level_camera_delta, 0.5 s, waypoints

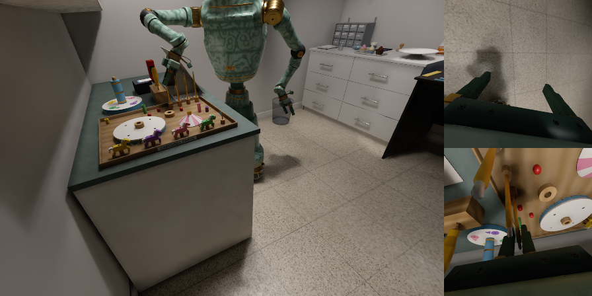R -315 286 1070, -48 85 -23, 44 1 -90, 14. L 494 695 1495, 41 89 -22, 15 -31 -94, 110. Base. Camera 1233, -4 55 83, 100 6 0

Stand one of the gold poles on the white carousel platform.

R499500500500500500490 B500500500
